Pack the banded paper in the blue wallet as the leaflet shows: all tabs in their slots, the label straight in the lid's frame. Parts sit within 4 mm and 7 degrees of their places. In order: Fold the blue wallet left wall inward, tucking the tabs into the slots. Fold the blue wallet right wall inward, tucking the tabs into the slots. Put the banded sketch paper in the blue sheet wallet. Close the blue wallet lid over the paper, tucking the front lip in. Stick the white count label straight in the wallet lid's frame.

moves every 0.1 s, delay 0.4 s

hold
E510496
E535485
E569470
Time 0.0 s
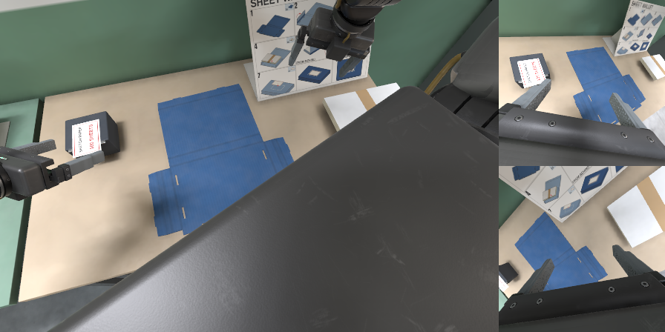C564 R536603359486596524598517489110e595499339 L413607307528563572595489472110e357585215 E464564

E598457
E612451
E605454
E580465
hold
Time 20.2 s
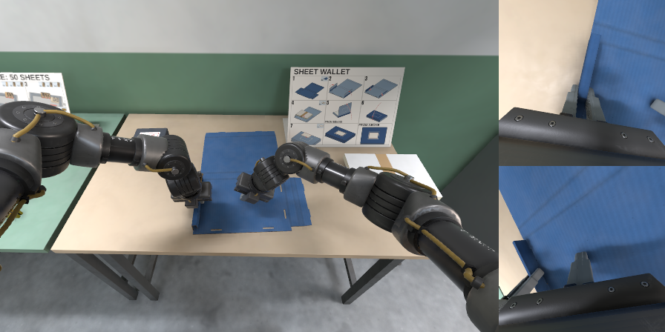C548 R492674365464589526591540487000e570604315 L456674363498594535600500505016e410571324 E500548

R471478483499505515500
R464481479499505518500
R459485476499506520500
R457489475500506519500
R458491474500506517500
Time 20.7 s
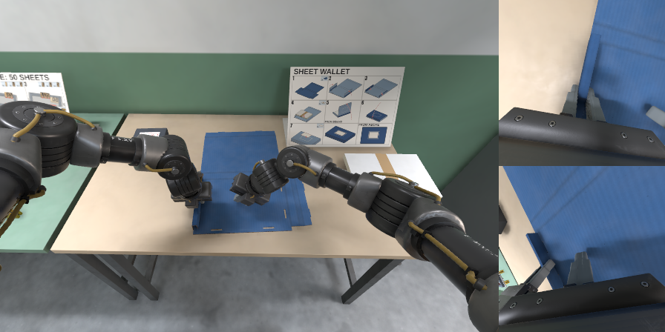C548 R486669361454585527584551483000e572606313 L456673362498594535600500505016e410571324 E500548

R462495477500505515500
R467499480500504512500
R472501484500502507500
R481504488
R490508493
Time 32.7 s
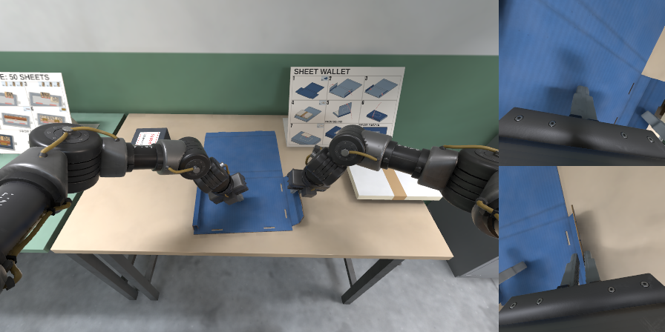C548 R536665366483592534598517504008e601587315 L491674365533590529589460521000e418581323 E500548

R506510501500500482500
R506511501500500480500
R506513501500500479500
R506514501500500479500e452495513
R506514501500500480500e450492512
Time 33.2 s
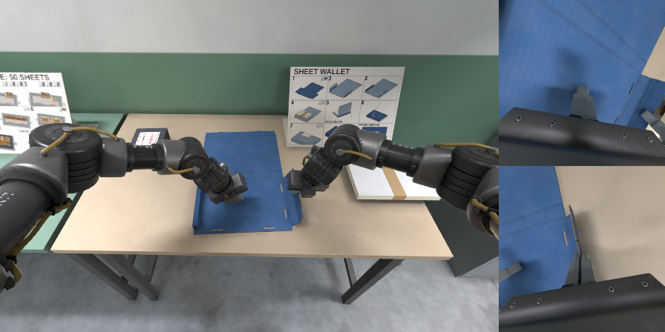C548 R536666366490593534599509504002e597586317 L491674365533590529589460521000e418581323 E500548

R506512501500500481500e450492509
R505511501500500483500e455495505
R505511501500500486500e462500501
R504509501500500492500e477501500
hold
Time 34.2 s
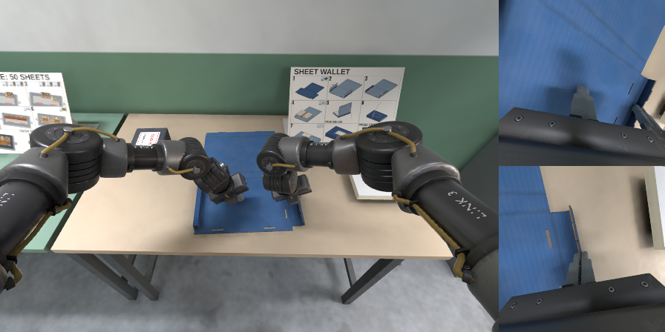C548 R539671367538585536590458504002e561581325 L491674365534590529589460520000e418581323 E500548

R493486500e488478505
R490486500e487480504 L501509499
R487488500e485483502
R487491500500500500512e484485501
R491495500e488489501 L502509499
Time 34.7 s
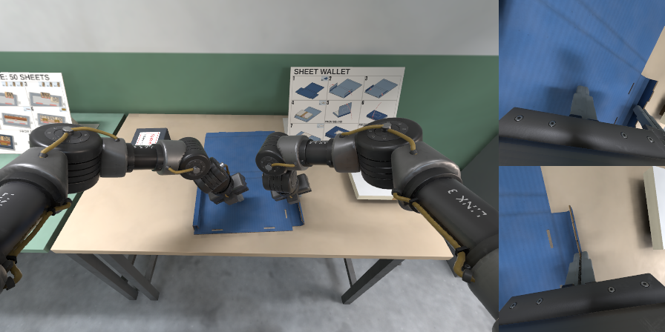C548 R538670366538585536591458504002e560579325 L491674365534590529589460520000e418581323 E500548

R495498500e496497500
Re500499500
R501501502499500502520
R504505502499500508500
R505507502499500515520
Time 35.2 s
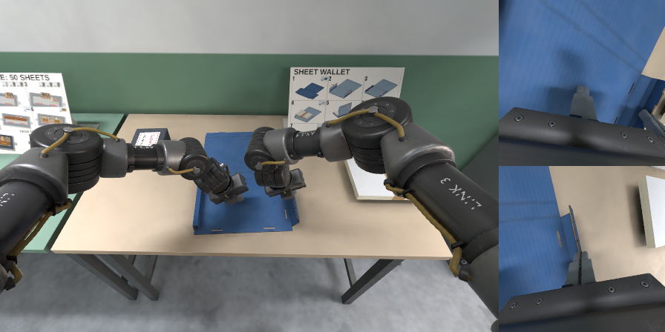C548 R533664366539585536590457504008e553570327 L491674365533590529589460521000e418581323 E500548

R504511502499500519500
R501514502499500521500
R499517501499500521500
R497516501499500521500
R496513501499500520500 L502510499
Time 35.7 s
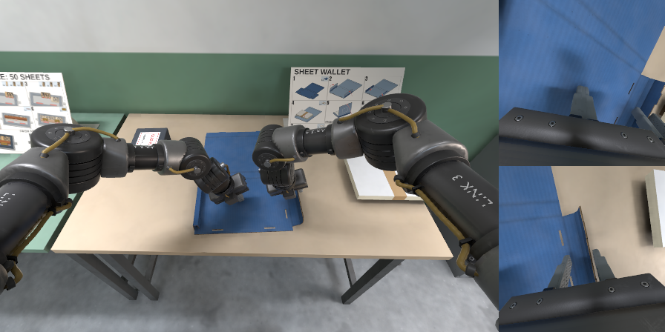C548 R534665366530589536594466504047e561570327 L492674365534590529589460520000e419581323 E500548

R496508501499500521500 L503511499
R493502501500500521500
R491497502500500521500
R489493502499499519500
R488491501499499517500
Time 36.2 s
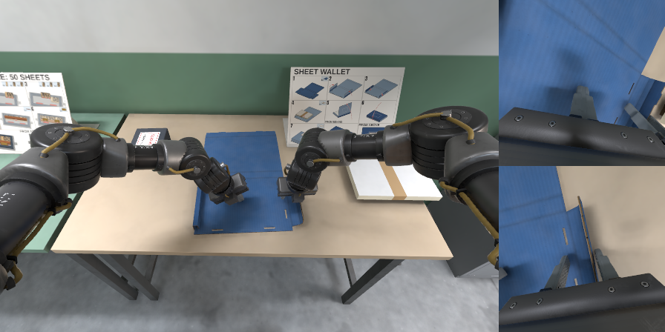C548 R533672366498594534600501504048e584574324 L491674365533590529589460521000e418581323 E500548

R488491501499500514500
R486494501499500513500
R486498501499500511500
R486500501500500510500
R488501501500499507490
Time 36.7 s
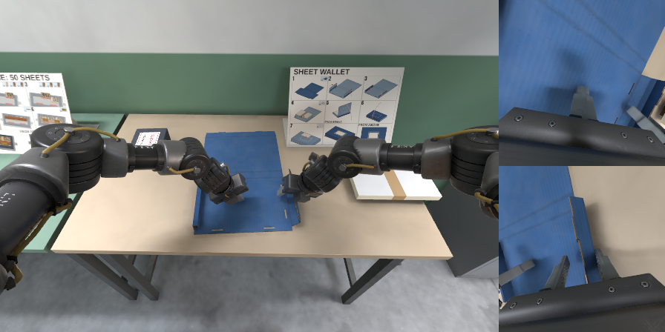C548 R529670366468589533594533504049e600578318 L491674365533590529589460521000e418581323 E500548

hold
hold
hold
R497502502500500500500
R500503502500500497500 L502511499
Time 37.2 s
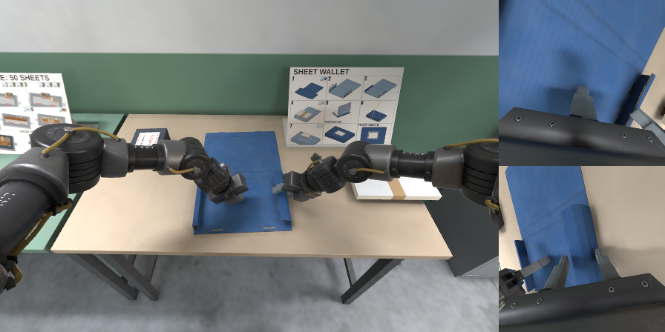C548 R524667366454583533588547504049e604581316 L491674365533590529590461521000e418581324 E500548

R502504502500500493495 L501510499
R503505502500500487500e481488512 L500510499
R503504502500500484496e475485515 L499509499
R504504502500500484500 L499508499
R506504501500500487495
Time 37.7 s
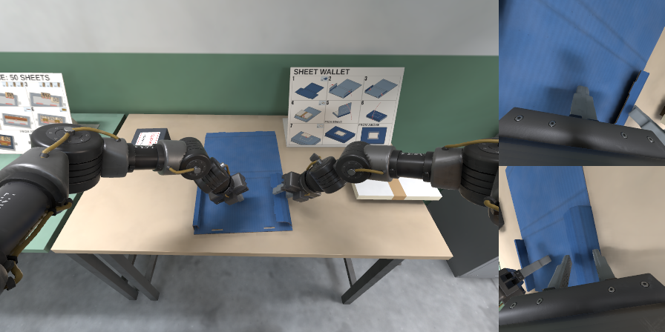C548 R524668366455583533589546504040e603581316 L491674365533590529590460521000e418581324 E500548

R507504501500500490500
R506504501500500492496 L499508499
R506505501500500494500
R505506501500500493495
R504506501500500490500
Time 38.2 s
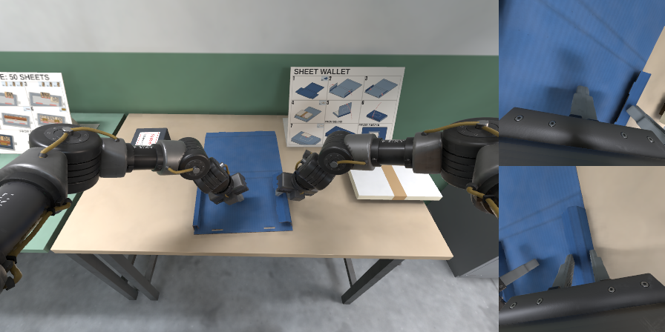C548 R526668366475591533597525504029e594576321 L491674365534590529589460520000e418581323 E500548

R502507501500500487494
R501508501500500485500
R500508501500500487500
R499509501
R500510501500500498492
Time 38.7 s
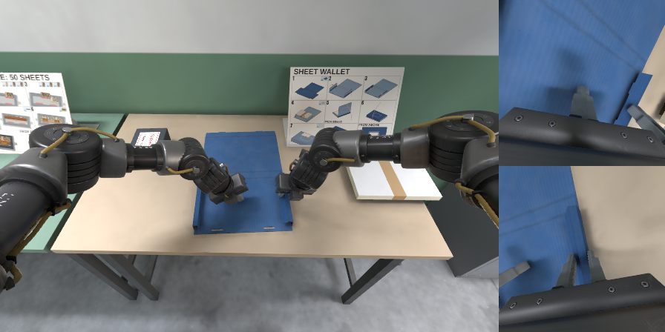C548 R527669366486593534599513505022e588574323 L491674365534590529589460520000e418581323 E500548

R501512501500500502500
R502514501499500503500 L499508499
R501516501
R501517501
hold
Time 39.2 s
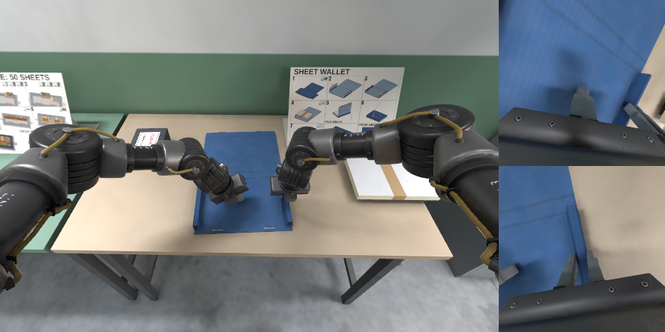C548 R527670366501594535600497505019e577574326 L491674365534589529589460520000e418582323 E500548

hold
hold
R501509500
R501505500
R501502500
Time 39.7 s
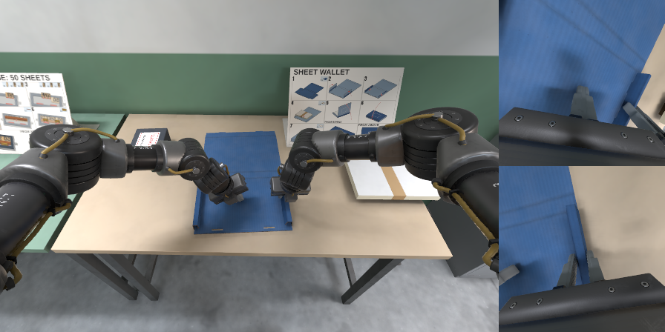C548 R527671367498594535600500505020e579574326 L491674366534589530589459520000e418582324 E500548

R500499500
R499498500
R499497500
hold
hold
hold
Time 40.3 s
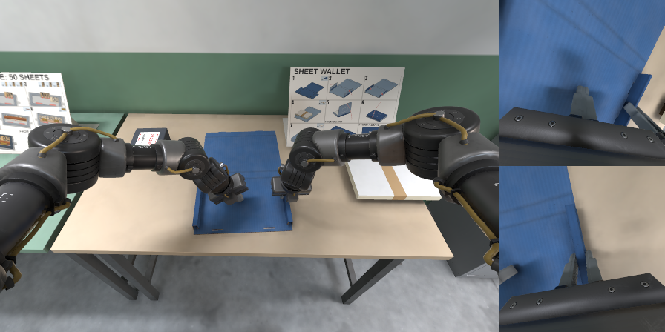C548 R528671366499594535600500504016e579574325 L491674365534590529589460521000e417581323 E500548

hold
hold
R498502501 L505500496500498497500
R498505500 L514492492500497492500
R498509500 L526484487500496487500
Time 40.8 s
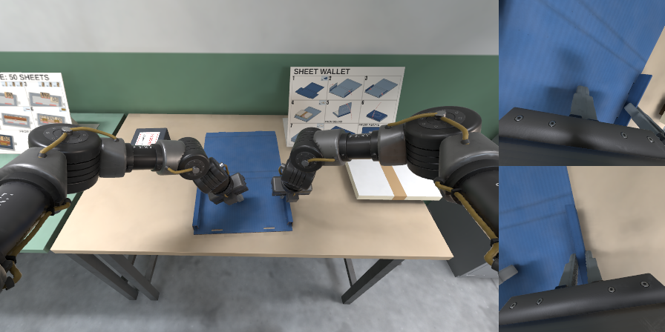C548 R528671365499594534600500504015e579574325 L491674365534590529589460520000e417581323 E500548

R499511500 L532479486501495485500
R499511500 L538481482501494482500
R499509500500500501506 L543485480501494480500e496520492
L545489478501494480500
L544491478501494482500
R500505500499500500500 L540495480501495486500
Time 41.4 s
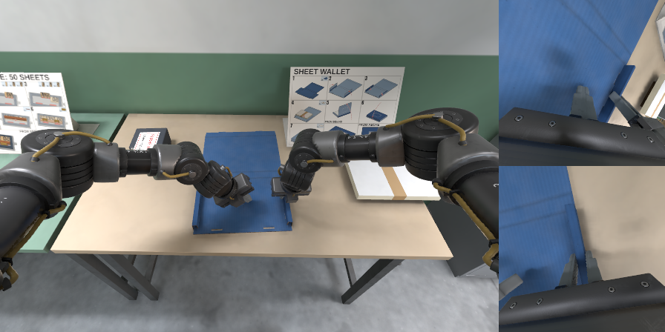C548 R528672366499594535600499505016e579575325 L499668360545584532581447525000e414584321 E500548

L535497483501497489500
L527501487501498493500
L520504490
L511508495
L504510498
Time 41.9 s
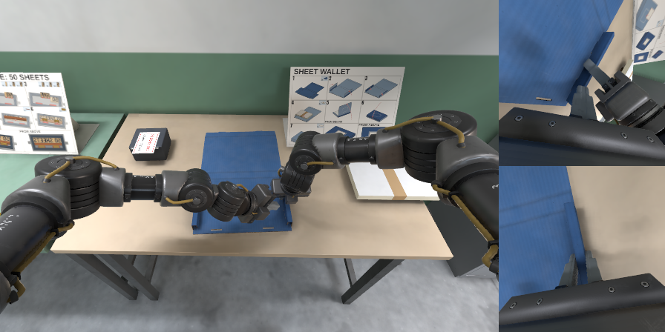C548 R528673366499594535600500504016e579576325 L521662349564566538558425531000e415596317 E500548

L499512500
L499510501
L500508501
L500509501e503501500
L500509501
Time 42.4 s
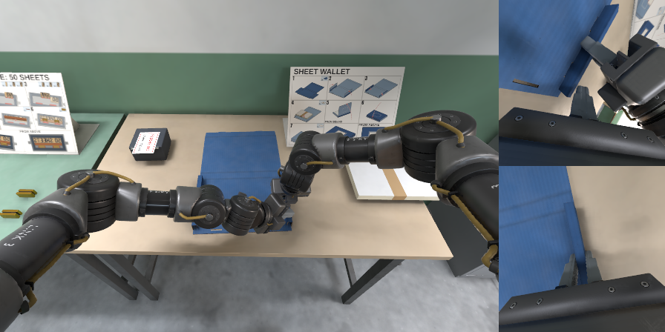C548 R528673366499594535600500504015e579576325 L530664345568562540553421531000e421602314 E500548

R499503500500500500514
R499499500 L500506501
R500495500 L499502501
R501493501 L496495501
L490487502
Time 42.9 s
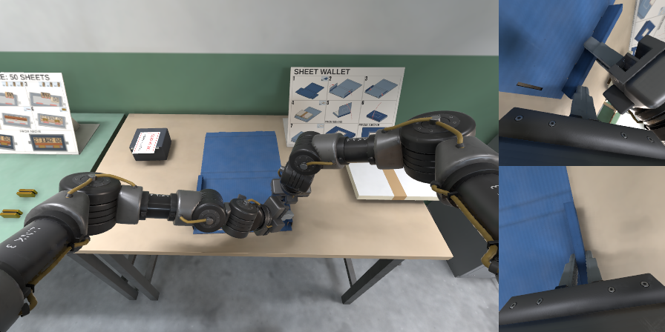C548 R528673366499594535600500504016e579576325 L530666345568561541552420531000e421603314 E500548

L476482505499501504500
L466483506499502506500
L473490506500502505500
L488497503
hold
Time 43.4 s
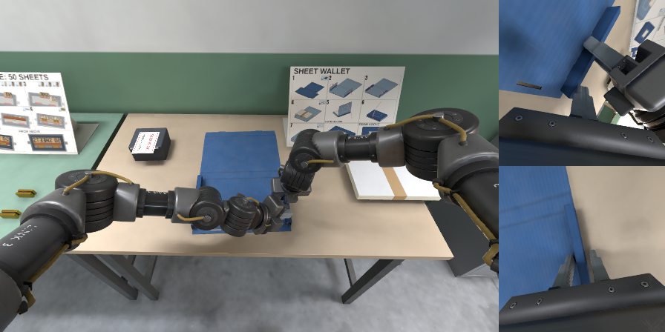C548 R528672365499594535600500504030e579575324 L528665345568562540553421531000e419601314 E500548

L501500500
hold
hold
R499497500 L497496501
R499493500500499500500 L494492502
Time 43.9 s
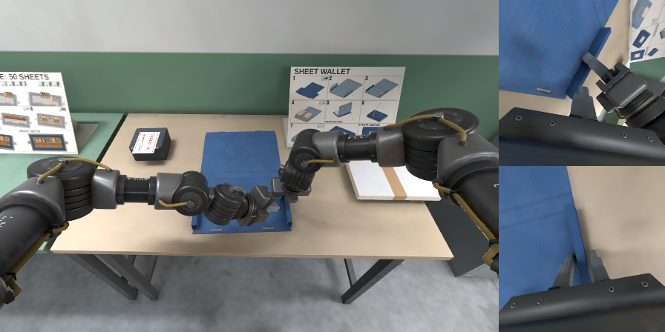C548 R528672365499594535600500504030e579575324 L518659347565566538558425530000e412595316 E500548

R499489500500494500500 L491488503501503502500e492484505
R498486499501489500532 L489485503502506503500
R497482500503484500500e511481501 L485482505503508504500
R496479499503481500500e515480500 L482480505503510505500
R496477499504477500500e517479499 L479481508504512506500
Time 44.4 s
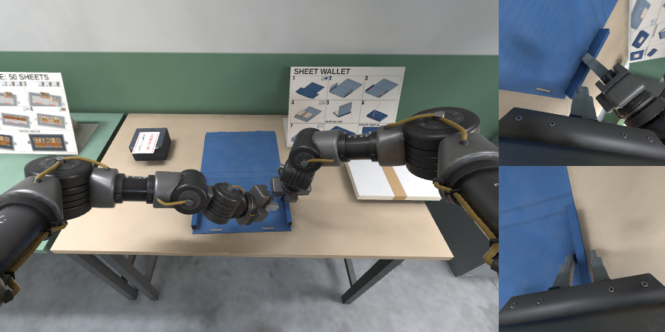C548 R528670365499594535600500504030e579574325 L517658347565566538558425530000e411594316 E500548

R495478498504473500500e520482497 L477484511504513506500
R495478498505471500500 L477488513504514507500
R493477498505469500500 L477490516505516507500
R491479496505468499500 L477495516505517508500
R489480495505468499500 L476497518506516508500
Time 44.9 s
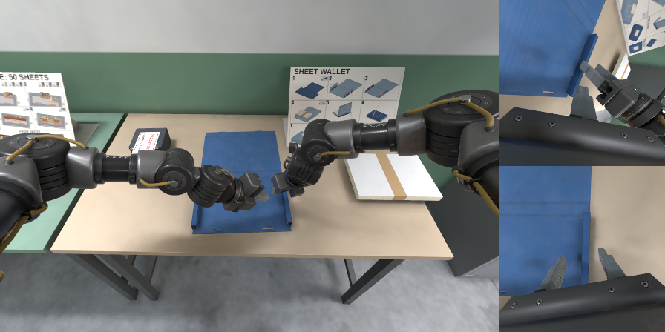C548 R526662365490593537596499528060e585565325 L511650349565568533566428519000e405582319 E500548

R486482493505468500500 L475498518506516508500
R484485491505468500500 L476499518505516508500
R482489490505468500500 L477500518505516508500
R481492489505468499500 L477501519505516508500
R480496488505468500500e491491503 L476502519505515508500
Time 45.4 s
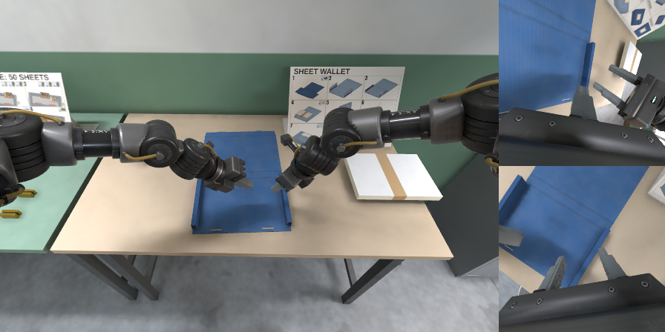C548 R522650363471589534565493576062e594557323 L498645358563575522577437492000e400570320 E500548

R479498487505468500500e487493504 L476501520506516508500
R479500486505468499500 L477502520506516508500
R480501487505469499500 L478502520505516507540
R481501488505470500500 L480502520505515507540
R483503488504471500500 L482503519505514507540
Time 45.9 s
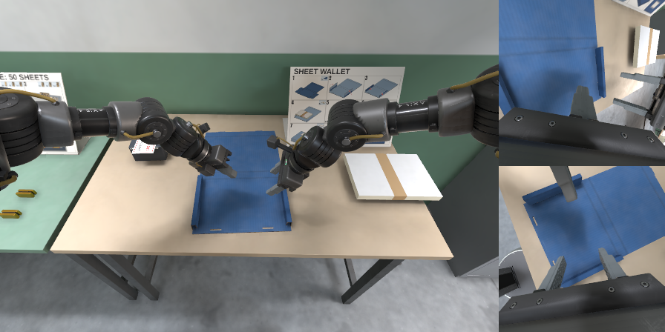C548 R513645358456587521515484598062e593553323 L485645367557581512579450464000e402562322 E500548

R487504490504475500500 L489505517505512507540
R490505493503478500500 L496506515504511506538
R494506495503482500500 L502506510503509505500
R496505496502486500500 L503505506503507504500
R498503497502492500500 L502503503502504502500
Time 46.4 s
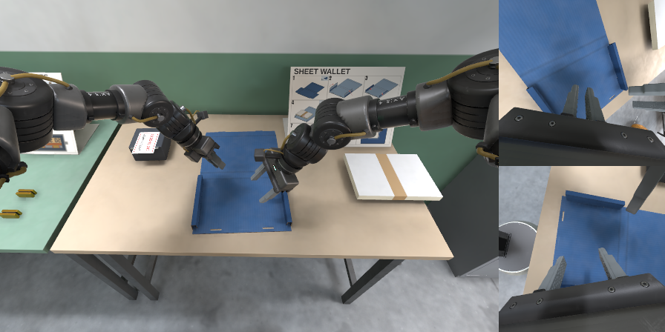C548 R503646352450587502463476590062e585551325 L475646377549587505571464440022e410557324 E500548

hold
R500499500500499499500
hold
R500500500500500500500
B501500497
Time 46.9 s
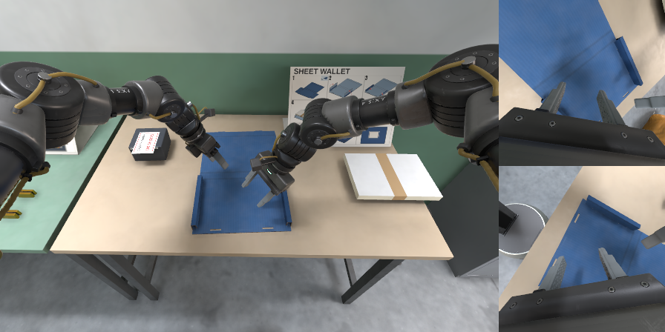C548 R500648349451587492439472574062e578551326 L474649382543590503564472428060e419557326 E500548

B506500490
B512500478
R501501502 L501501501 B518499463
L503501502 B523499449
R504501502 B529498439
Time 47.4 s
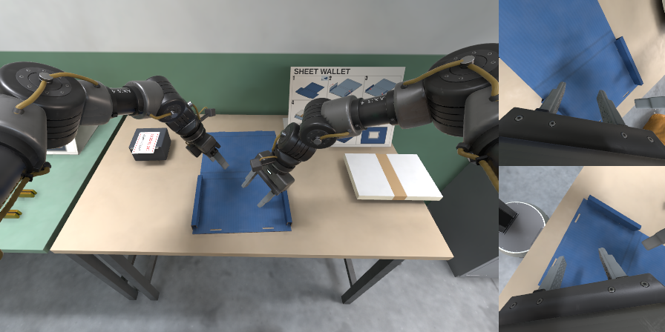C548 R500648349452587492438473574062e578551327 L475649382543590503564472428060e419557326 E500548

L503500501 B534497429
B538497421
L502501501 B540496419
R501500500 L501501500 B542496415
B544495412
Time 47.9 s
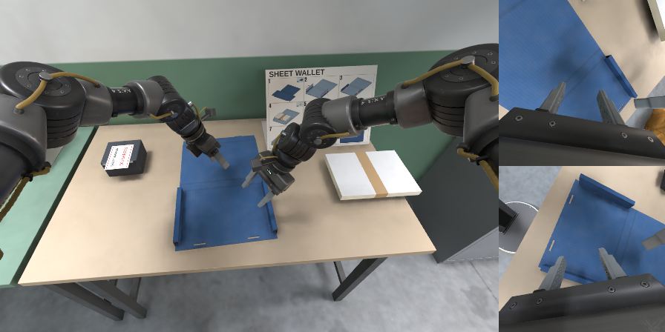C548 R500648349452587492438473574062e579551327 L475648382543590503564472428060e420557326 E500548

B543495415
B542495418
B540495424
B537496432
R499499498 B534496440
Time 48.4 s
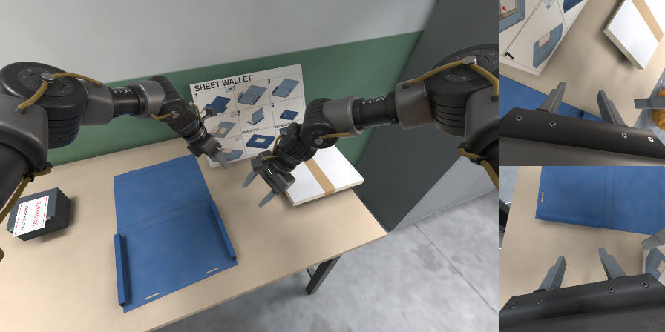C548 R501648349452587492438473574062e579551326 L475649382543590503564472428060e420557326 E500548

B529497450
L499499499 B524497459
R499499499 L498499499 B517498471
B511498481
L497498498 B505498491
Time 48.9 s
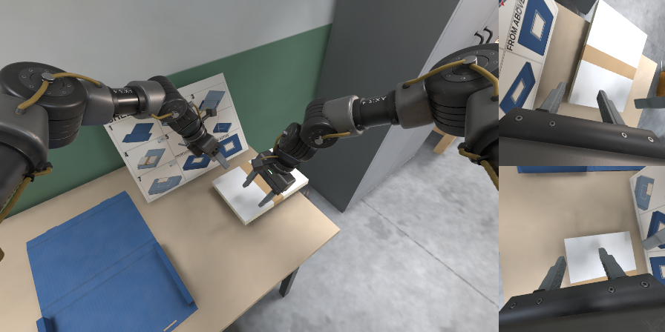C548 R500648349451587492438473574062e578551326 L475649382543590503564472428060e420557326 E500548

R497499498 L497498498
hold
hold
hold
hold
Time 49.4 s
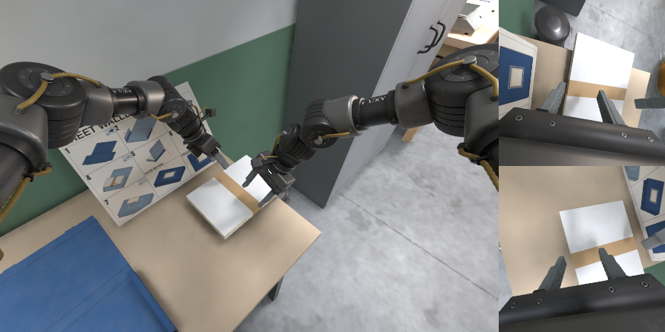C548 R500648349451587492438473574062e578551326 L475649382543590503564472428060e419557326 E500548

hold
hold
hold
R500508500 L501508500 B500500500
R501516501 L502516500
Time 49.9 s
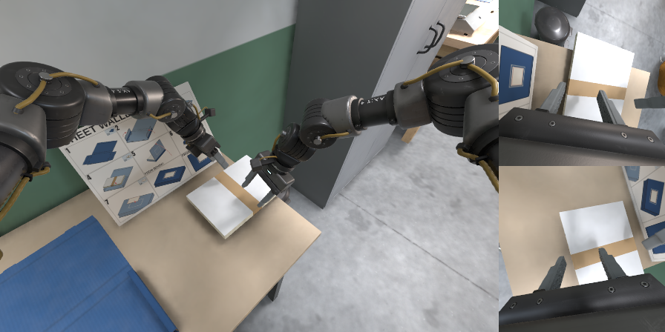C548 R500648349452587492438473574062e578551326 L474649382543590503564472428060e419557326 E500548

R502523502 L503523499
R501524502 L503525499
R500525502 L503524499
R498521502 L503521497
R497515504 L503515496
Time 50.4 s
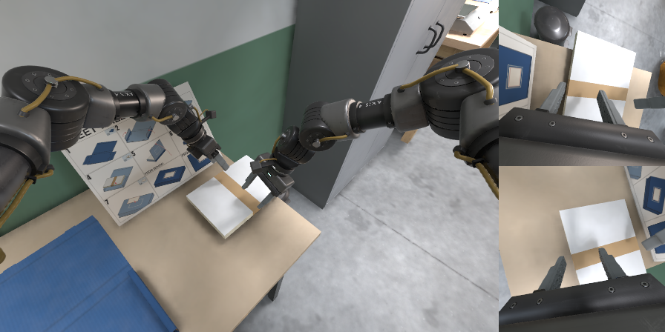C548 R500651350452587492438473574062e578553327 L475651382543590503564472428060e420559327 E500548

R495509505 L505509494
R494504506 L506503494
R494501505 L505501494
R496499504 L505500495
R496499504 L505500494
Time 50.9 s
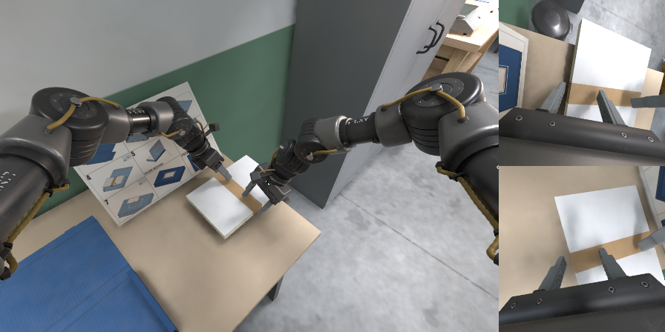C548 R500662351451587492438473574062e574562327 L476662381543590503564472428060e424567326 E500548

R495498505 L506499494
R495495505 L506496494
R495489505 L506490494498501499506
R495481504502501502506 L506483494
R495473504 L507475494
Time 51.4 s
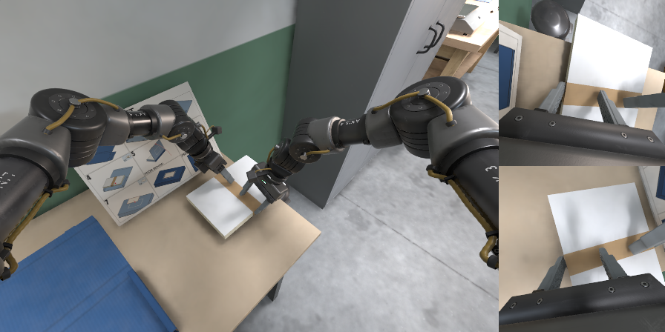C548 R498663353452587491438474574064e571563327 L478663379542591504564474428062e423567326 E500548

R495469504 L507472494
R495471504 L507473494
R495475505 L506479494
R495484505 L507487495
hold
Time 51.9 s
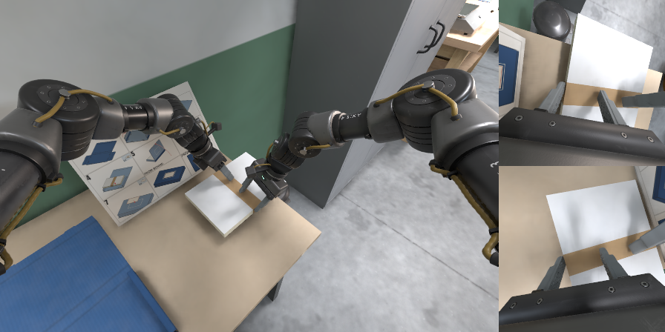C548 R498658352453588490438475574064e572559327 L478658378541591505565475428062e421563326 E500548

L507498494
hold
hold
R492495495503505502500 L508498488499506498500
R488496486503509502500 L508499481499510498500
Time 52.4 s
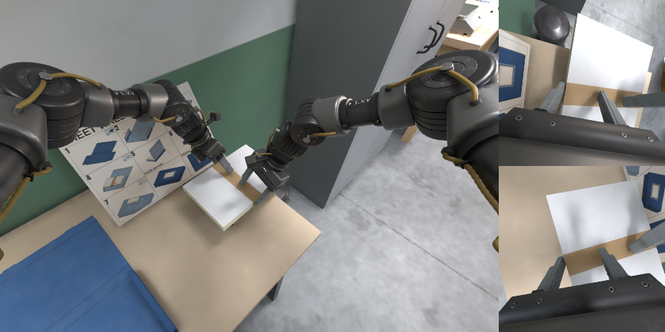C548 R498651353453588490438475574065e573553327 L478650379541591505565475428062e420557326 E500548

R485497475502513502500 L508500472498514498500
R483498468502516503500 L508500464497516498500
R481499461502517502500 L508501457497518498500
R481498459503517502500 L506502453498518498500
R480498458503517502500e490506502 L505503451498518498500
R480499458502517502500e481506502 L505503450497517499500
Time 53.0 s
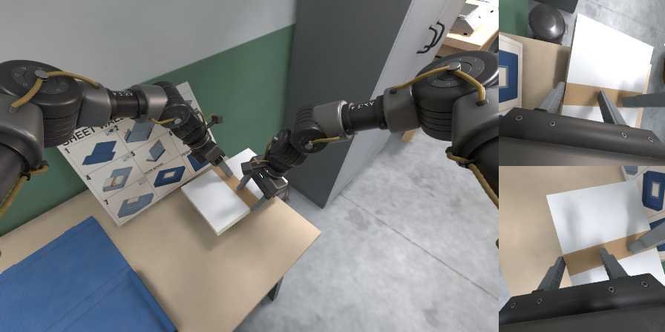C548 R496651346453588495445475580065e575554327 L478651374541591501557475422062e418556326 E500548

R481500459502517502500 L505503449497517499500e492500498
R482500459503518501500 L505502449497517499500e491502499
R482501459503518501500 L504504447497518499500
R481500462503517501500 L503502449497518499500
R483500467502517501500 L503503453497518500500
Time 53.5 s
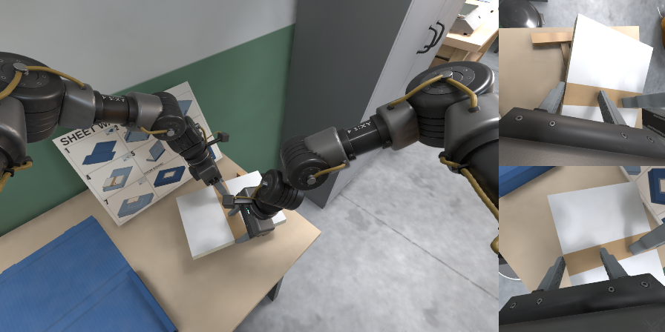C548 R488653324453588508470475592065e573558327 L480652355540591490533475409063e414553325 E500548

R485500474503517501500e438504489 L504502459497517500500
R488500483503516500500e446508488 L505501467497515500500
R491499491503513500500e460511488 L504501474497513500500
R495498499503508500500e477506492 L503500483
R499498504 L501500489497504500500
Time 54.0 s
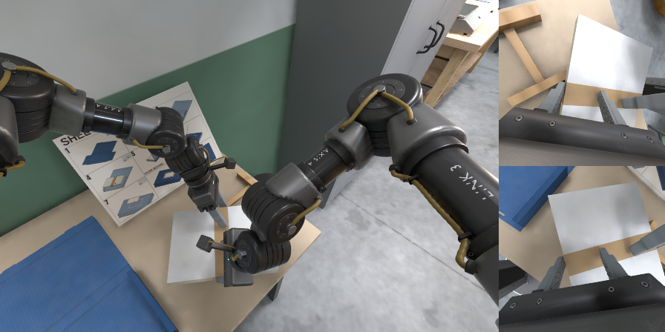C548 R480654301457588521497475597064e549562326 L481654334535591479505475403062e411552325 E500548

hold
hold
hold
R501498506503501500500
B500500502
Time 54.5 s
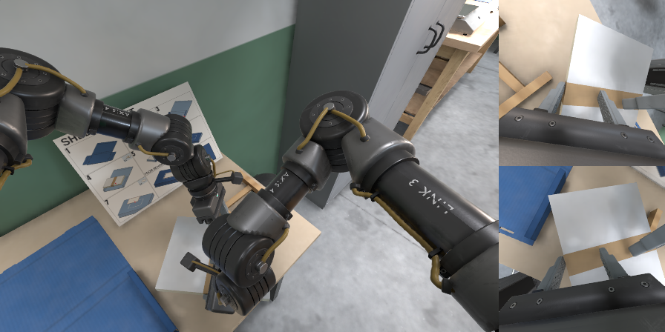C548 R476655294461588528513475596064e533566322 L482655326531591473489475404062e415552325 E500548

R501498507 B500500505
L500499493 B500500508
B500500510
B500500512
B500500514
